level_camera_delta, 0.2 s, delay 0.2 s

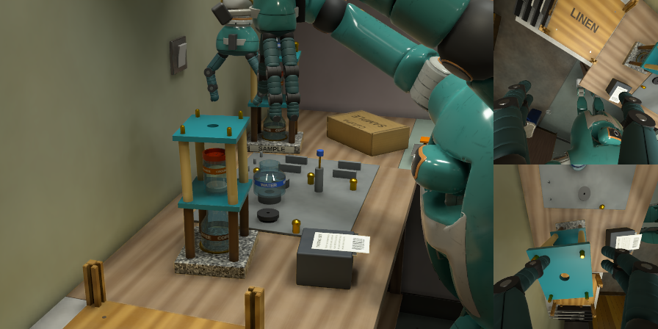R -25 355 1396, -3 100 -6, 97 2 -25, 77, tips 0 -48 146, 12 46 146, -12 47 146. L 35 235 919, 0 100 0, -16 0 99, 126, tips 0 75 145, 12 -74 147, -12 -74 147. Base. Camera 703, 0 34 94, 100 1 0

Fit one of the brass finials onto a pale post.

R537548522497504500471t500512500i500480500m500480500 L500500500 B500500500
